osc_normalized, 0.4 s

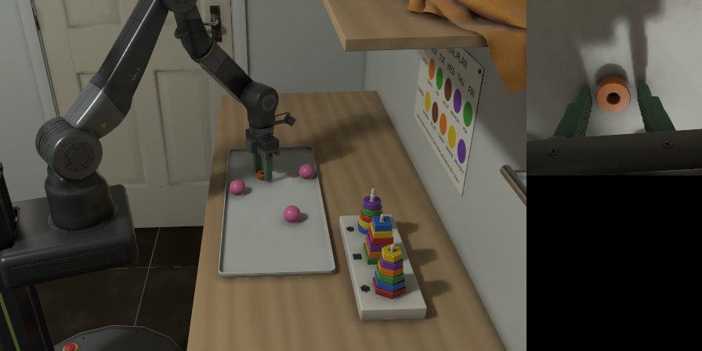R 552 113 822, 0 0 -100, 22 -97 0, 47. Base. Camera 154 -1232 1619, 25 83 -50, 95 -30 -3

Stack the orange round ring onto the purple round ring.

[0.003, -0.001, -0.016, 0.000, 0.000, 0.000, 0.62, 0.000, 0.000, 0.000]
